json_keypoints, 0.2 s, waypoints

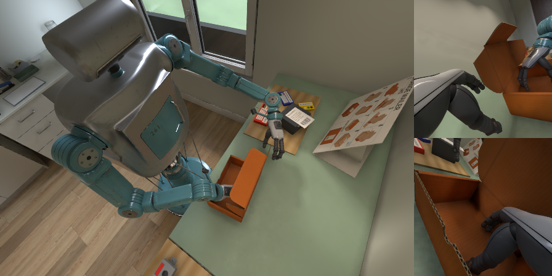R 434 -59 778, -4 16 -99, 92 38 3, 79, tips 15 -2 124, 22 94 125, 4 91 124. L 527 153 869, -2 -55 -83, -63 65 -42, 78, tips 15 -1 125, 21 -93 126, 4 -93 125. Base. Camera 546 -277 1638, -34 43 -84, 89 43 -15
{"right": {"points": [438.8, -78.4, 895.9, 388.5, -77.6, 776.3, 480.0, -39.9, 779.0], "thumb": [15.2, -1.7, 124.2], "index": [21.7, 93.6, 124.9], "middle": [4.4, 91.1, 124.4]}, "left": {"points": [529.0, 219.8, 969.1, 495.8, 185.2, 848.7, 557.4, 121.6, 889.5], "thumb": [15.0, -0.7, 124.6], "index": [21.2, -93.0, 125.7], "middle": [4.4, -93.4, 125.1]}, "base": [0.0, 0.0, 0.000]}

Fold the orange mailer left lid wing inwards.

{"right": {"points": [435.8, -79.8, 882.2, 385.8, -78.7, 762.7, 476.2, -41.4, 765.2], "thumb": [15.2, 2.7, 125.2], "index": [21.6, 93.5, 124.9], "middle": [3.5, 96.5, 126.4]}, "left": {"points": [515.4, 219.0, 968.2, 484.4, 185.8, 846.9, 545.3, 121.7, 888.1], "thumb": [15.0, -0.8, 124.9], "index": [21.1, -92.8, 125.6], "middle": [4.4, -93.1, 125.4]}, "base": [-0.1, 0.1, 0.000]}
